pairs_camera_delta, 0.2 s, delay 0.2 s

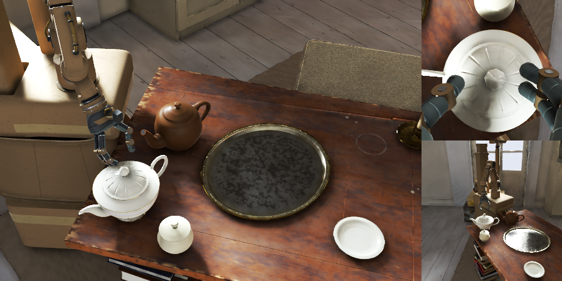R -216 33 1252, 41 85 33, -62 53 -58, 47, tips 0 -31 122, 10 30 123, -10 30 123. Camera 1543, 1 -70 -71

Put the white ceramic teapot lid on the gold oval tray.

position x=+0 y=+3 z=+2 rotation rx=+0.1 ry=-0.1 rz=-0.1 thumb thumb_x=+0 thumb_y=+0 thumb_z=+0 index index_x=+0 index_y=+0 index_z=+0 middle middle_x=+0 middle_y=+0 middle_z=+0
